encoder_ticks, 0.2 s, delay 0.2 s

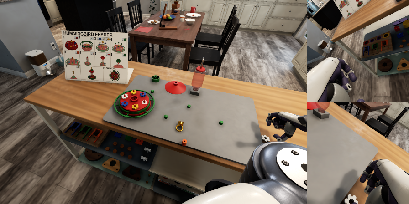R joints 80 147 -108 112 110 -27 -9, 146 -635 55, 17 17 -97, 79 -62 3, 27, tips 16 18 107, 16 76 108, 6 44 74, -10 41 66, -21 39 60. L joints 61 92 -76 126 71 -36 16, 450 341 77, 8 -4 -100, -90 42 -9, 23, tips 17 -20 106, 16 -73 108, 6 -44 74, -10 -40 66, -21 -39 59. Torso joints 652. Base. Head -33 44. Camera 119 -45 548, 61 -39 -69, -54 -84 0
2959,3716,819,3320,3302,1739,1947,27,16,18,107,16,76,108,6,44,74,-10,41,66,-21,39,60,2744,3097,1185,3478,2861,1636,2228,23,17,-20,106,16,-73,108,6,-44,74,-10,-40,66,-21,-39,59,652,0,0,2048,1675,2544

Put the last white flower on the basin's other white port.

2954,3716,807,3279,3407,1734,1828,26,16,18,107,16,76,108,6,44,74,-10,41,66,-22,40,59,2745,3098,1185,3479,2860,1635,2229,23,17,-20,106,16,-73,108,6,-44,74,-10,-40,66,-21,-39,59,651,0,0,2048,1675,2544
